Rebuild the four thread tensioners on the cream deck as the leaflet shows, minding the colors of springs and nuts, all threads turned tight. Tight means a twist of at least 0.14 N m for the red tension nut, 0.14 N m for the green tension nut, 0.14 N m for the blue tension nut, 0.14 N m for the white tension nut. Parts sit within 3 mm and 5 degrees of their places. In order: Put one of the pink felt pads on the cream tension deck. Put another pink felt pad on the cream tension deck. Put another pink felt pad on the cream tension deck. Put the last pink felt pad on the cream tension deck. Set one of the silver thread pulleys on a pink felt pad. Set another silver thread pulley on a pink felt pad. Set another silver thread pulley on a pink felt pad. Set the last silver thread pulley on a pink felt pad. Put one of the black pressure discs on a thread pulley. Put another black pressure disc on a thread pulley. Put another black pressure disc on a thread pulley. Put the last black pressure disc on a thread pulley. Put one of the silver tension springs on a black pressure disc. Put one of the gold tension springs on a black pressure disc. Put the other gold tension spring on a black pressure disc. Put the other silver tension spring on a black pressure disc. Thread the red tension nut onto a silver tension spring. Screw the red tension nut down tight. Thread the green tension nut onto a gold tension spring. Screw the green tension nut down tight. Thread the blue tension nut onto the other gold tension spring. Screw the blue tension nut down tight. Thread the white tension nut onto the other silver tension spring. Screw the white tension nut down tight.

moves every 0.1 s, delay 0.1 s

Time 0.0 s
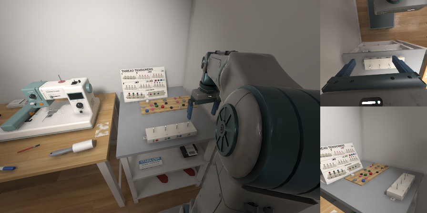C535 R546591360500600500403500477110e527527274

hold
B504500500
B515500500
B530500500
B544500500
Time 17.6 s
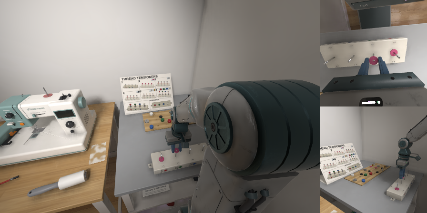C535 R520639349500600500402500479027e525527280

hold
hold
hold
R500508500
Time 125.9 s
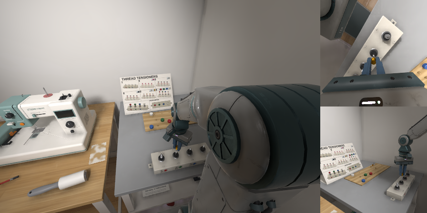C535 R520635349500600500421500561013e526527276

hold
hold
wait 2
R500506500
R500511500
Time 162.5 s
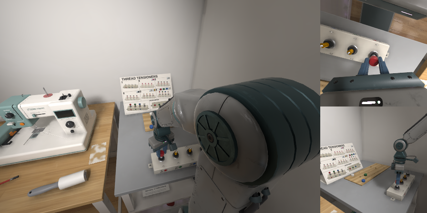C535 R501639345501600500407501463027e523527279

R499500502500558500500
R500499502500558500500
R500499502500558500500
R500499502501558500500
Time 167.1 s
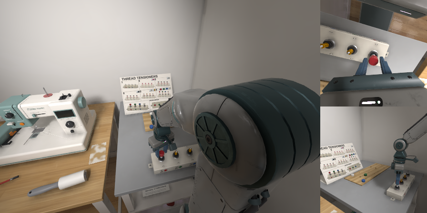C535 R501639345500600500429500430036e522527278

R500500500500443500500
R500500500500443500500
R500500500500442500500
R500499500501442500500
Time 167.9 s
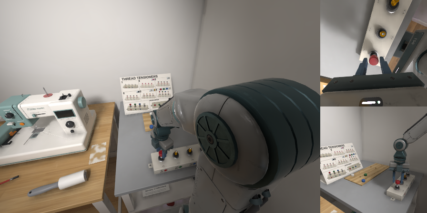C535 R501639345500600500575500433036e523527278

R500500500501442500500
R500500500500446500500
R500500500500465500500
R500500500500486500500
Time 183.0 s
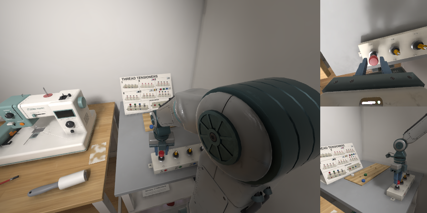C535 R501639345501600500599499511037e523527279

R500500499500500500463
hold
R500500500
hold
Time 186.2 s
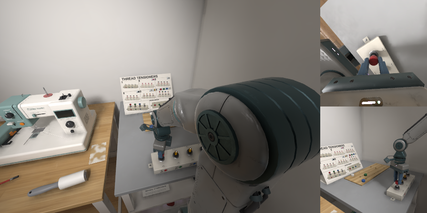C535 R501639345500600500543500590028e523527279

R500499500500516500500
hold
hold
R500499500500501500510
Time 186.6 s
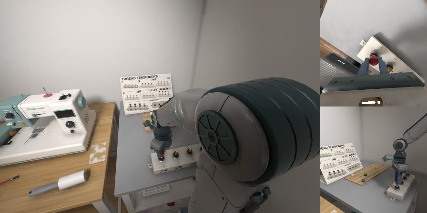C535 R501639345500600500555500584027e523527279

R500499500500501500509
hold
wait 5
R501501500
hold
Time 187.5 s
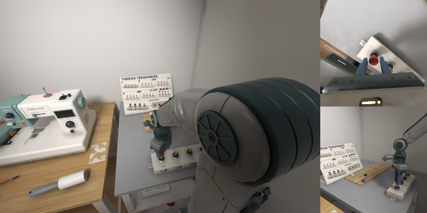C535 R501639345500600500555500583036e523527279

hold
hold
R500490507500497500500
R500481516500492500500
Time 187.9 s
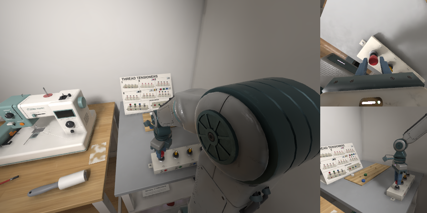C535 R501639345500600500555500583036e523527279

R501482532501479500500
R502486548501465500500
R502494555500457500500
R501497556500455500500e502509548
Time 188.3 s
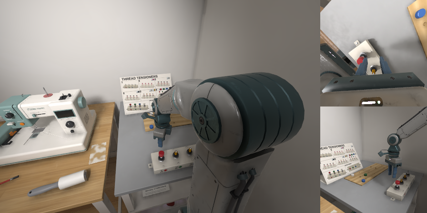C535 R501632363500600500515500599036e522529290

R503499556500454500500
R503500556500454500500
R501503555501454500500
R501506555501455501500
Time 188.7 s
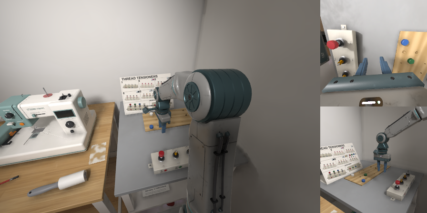C535 R503632385501600500452501588036e525534310

R502511554501455501500
R503515554501455500500
R502517553501454500500
R502518552501454500500
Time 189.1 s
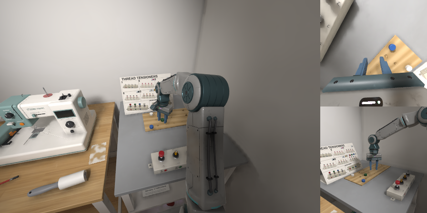C535 R504638408500600500409500541036e528546330

R502520551501455500500
R502521547501458500500e509541541
R501523536501469500500
R501523524501482500500
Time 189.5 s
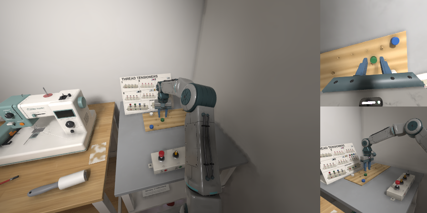C535 R505647426500600499401500486036e531562346

R499514512501492500500
R499505504
hold
hold
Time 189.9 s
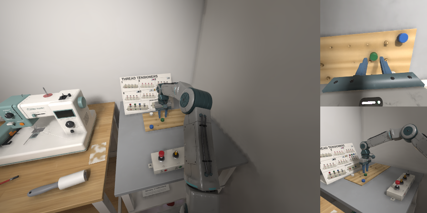C535 R505651429500600500402500478036e531565350

hold
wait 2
R500509500
R500518500
R500521500
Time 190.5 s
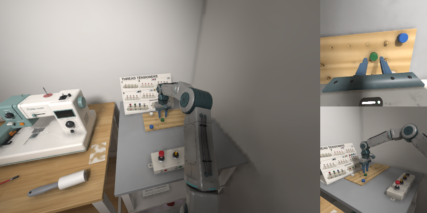C535 R505653429500600500402500479036e531566350

R500516500
R500509499
hold
hold
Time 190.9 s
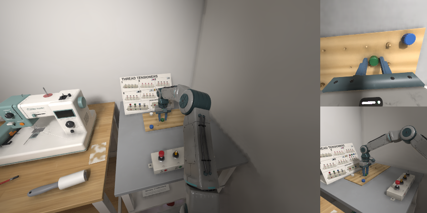C535 R505659429500600500402500479036e531568351

R500499500500500500464
hold
hold
hold
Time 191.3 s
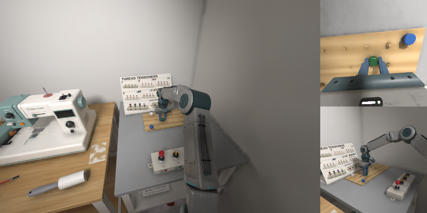C535 R505658429500600500402500479027e531568351

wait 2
R500489500
R501478499
R502470493
R503470485
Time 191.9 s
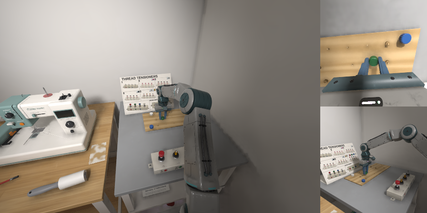C535 R505651428500600500402501479027e531564349

R505471472
R507473459
R509475452e511462459
R510477450
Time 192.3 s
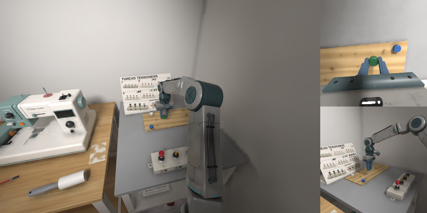C535 R508640414500600501402500479027e534550335

R510479450
R509480449
R510484449
R511488448
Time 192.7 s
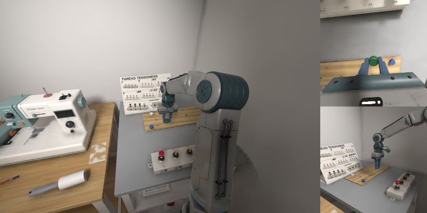C535 R511633396500600501402500479027e535540321

R511492447
R510496446
R511499447
R511500447499500499500
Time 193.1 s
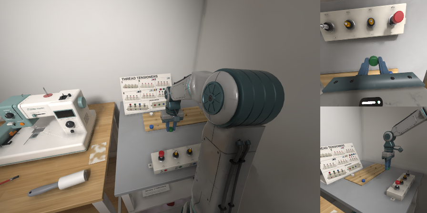C535 R516630371500600501402500479027e530529294

R511501448
R509504452
R508510464
R505514476
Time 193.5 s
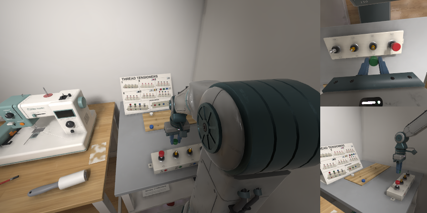C535 R519632352500600500402500479027e522527277

R503511489
R501504496
hold
hold
hold
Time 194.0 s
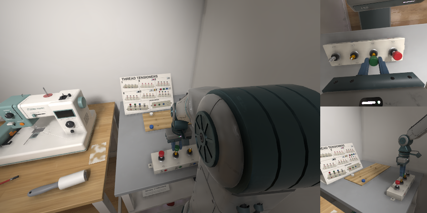C535 R520634349500600500402500479027e521527275

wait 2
R500506500
R500511500
R500512500
R500509500
hold
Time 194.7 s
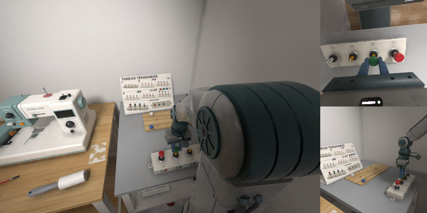C535 R520638349500600500402500479027e523527278

hold
hold
R499501500
R499501500500503500500
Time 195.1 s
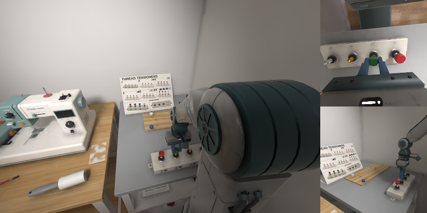C535 R520639349500600500402500479027e523527279

R499502500500521500500
R499502500500540500500
R500502500500551500500
R500502500500554500500
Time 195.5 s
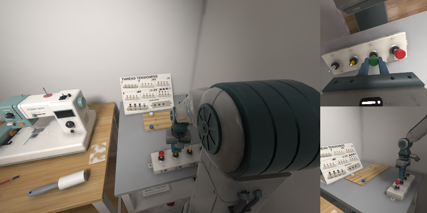C535 R520639349500600500400500506027e523527279

R500502500500555500500
R500501500500554500500
R500501500500554500500
R500501500500554500500
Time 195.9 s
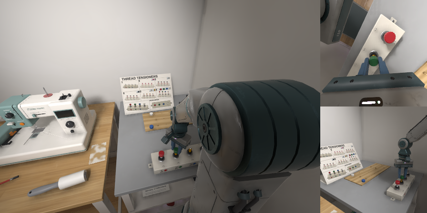C535 R520639349500600500439500579027e523527279

R500501500500554500500
R500501500500554500500
R500501499500554500500
R500501499500554500500
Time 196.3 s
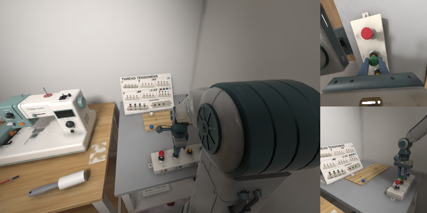C535 R520639349500600500510500600027e523527279

R500501499500554500500
R500501499500554500500
R500501499500554500500
R500501499500551500500
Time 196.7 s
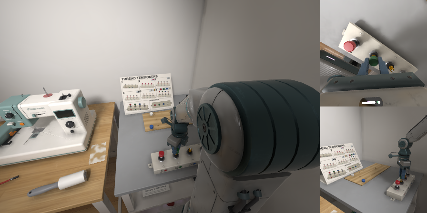C535 R520639349500600500576500565027e523527279

R500501499500533500500
R500501499500514500500
hold
hold
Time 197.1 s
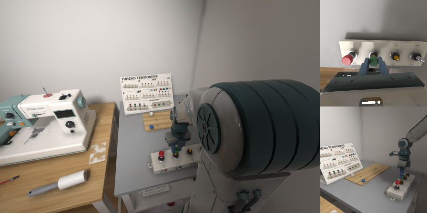C535 R520639349500600500595500532027e523527279

R500501499500500500510
hold
R500501499
hold
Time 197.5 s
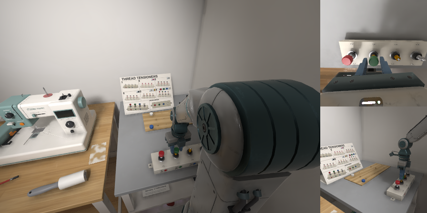C535 R520639349500600500595500531037e523527279

R500500500500496500500
R500500500500477500500
R500500500500455500500
R500500500500444500500
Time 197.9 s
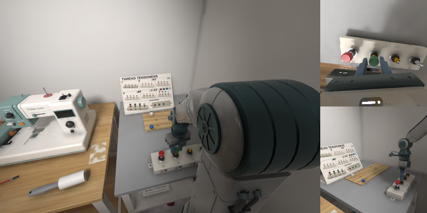C535 R520640349500600500581500559037e523527279

R500500500500442500500
R500500500500442500500
R500500500500441500500
R500500500500441500500
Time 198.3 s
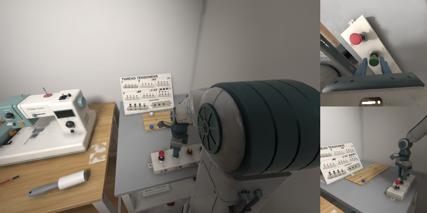C535 R520640349500600500512500599037e523527279

R500500500500442500500
R500500500500442500500
R500500500500442500500
R500500500500441500500
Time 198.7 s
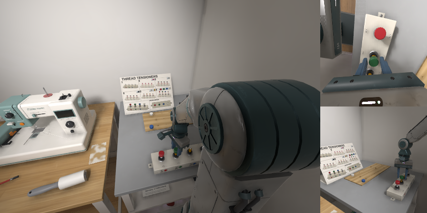C535 R520640349500600500435500576037e524527279

R500500500500441500500
R500500500500442500500
R500500500500442500500
R500499500500442499500
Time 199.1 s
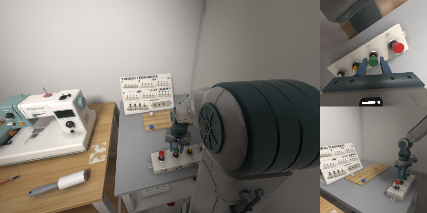C535 R520640349500600500400500503037e524527279

R501499500500442499500
R500500500500441500500
R500500500500441500500
R500500500500442500500
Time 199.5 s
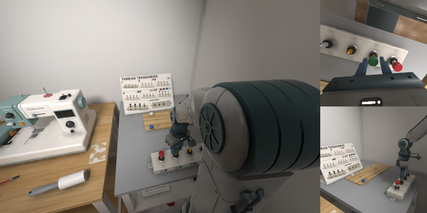C535 R520640349500600500423500436037e524527279

R500500500500442500500
R501500500500442500500
R500500500500441500500
R500500500500441500500
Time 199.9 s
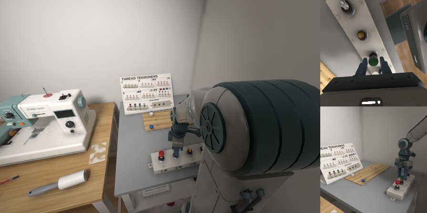C535 R520639349500600500505500400037e524527279

R500500500500442500500
R500500500500442500500
R500500500500442500500
R500500500500441500500
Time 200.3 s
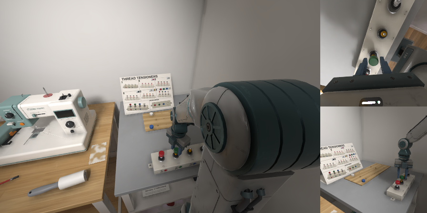C535 R520639349500600500570500429037e524527279

R500500500500445500500
R500500500501465500500
R501500500500486500500
hold
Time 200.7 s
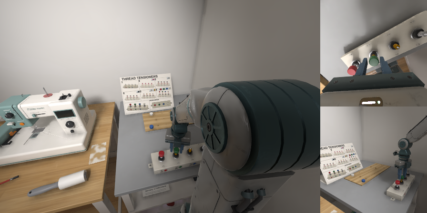C535 R520640349500600500599500483037e524527279

R500500500500500500463
hold
hold
hold
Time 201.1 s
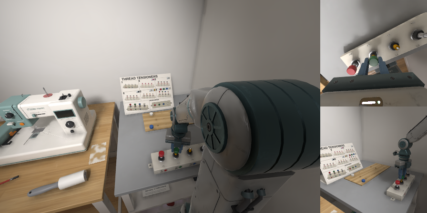C535 R520640349500600500599500484027e524527279

R500500500500504500500
R500500500500523500500
R500500500500544500500
R500500500500555500500
R500500500500557500500
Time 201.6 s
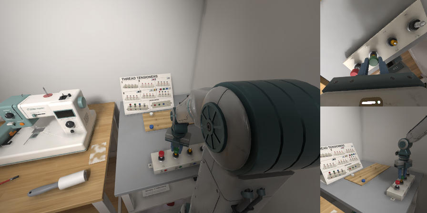C535 R520640349500600500584500446027e524527279

R500500500500558500500
R500500500500558500500
R500499500500558500500
R500499499500558500500
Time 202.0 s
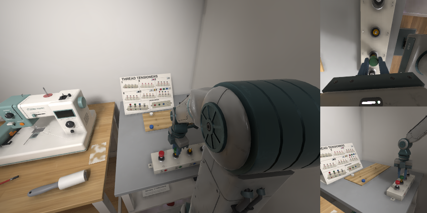C535 R520640349500600500528500404027e524527279

R500499499500558500500
R500499499500558500500
R500499499500558500500
R500499499500558500500
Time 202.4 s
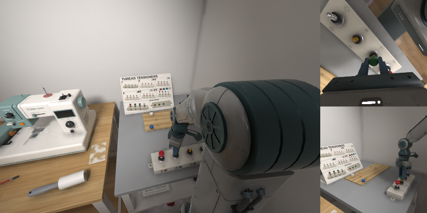C535 R520640349500600500449500414027e524527279

R500499499500558500500
R500499499500558500500
R500499499500557500500
R500499499500557500500
